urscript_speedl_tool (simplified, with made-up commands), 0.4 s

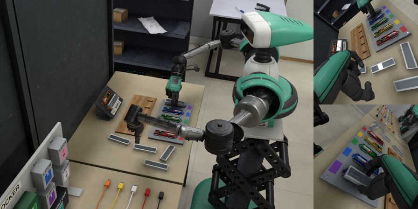R 159 1073 1560, 0 100 -5, -22 -5 -97, 25, tips 15 26 124, 23 66 125, 7 66 124, -10 43 56, -22 41 51. L -23 987 1156, 0 100 0, -6 0 -100, 25, tips 16 -19 106, 16 -74 108, 7 -44 74, -10 -40 66, -21 -39 59. Base. Camera 1946, 3 57 82, 100 -6 0

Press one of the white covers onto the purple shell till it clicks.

right: speedl(in_tool([0.001, 0.001, -0.009, 0.00, 0.00, 0.00]), a=5)
right: rq_move(229)
right: set_thumb([0.000, 0.000, 0.000])
right: set_index([0.000, 0.000, 0.000])
right: set_middle([0.000, 0.000, 0.000])
right: set_ring([0.000, 0.000, 0.000])
right: set_little([0.000, 0.000, 0.000])
left: speedl(in_tool([0.000, 0.000, 0.000, 0.00, 0.00, 0.00]), a=5)
left: rq_move(188)
left: set_thumb([0.000, 0.000, 0.000])
left: set_index([0.000, 0.000, 0.000])
left: set_middle([0.000, 0.000, 0.000])
left: set_ring([0.000, 0.000, 0.000])
left: set_little([0.000, 0.000, 0.000])
set_base([0.000, 0.000, 0.000])
